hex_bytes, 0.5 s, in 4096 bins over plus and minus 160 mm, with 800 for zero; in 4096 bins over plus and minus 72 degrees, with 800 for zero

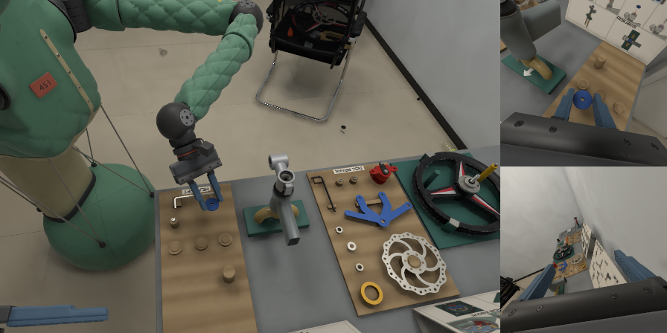R -121 324 -2, 97 23 11, 8 16 -98, 110. L -61 673 382, 40 70 -60, -83 0 -55, 34. Base. Camera 772, 4 81 59, 100 -5 0

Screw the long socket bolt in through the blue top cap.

800800800800800800000BAB6A15887C1804831FFF800800800
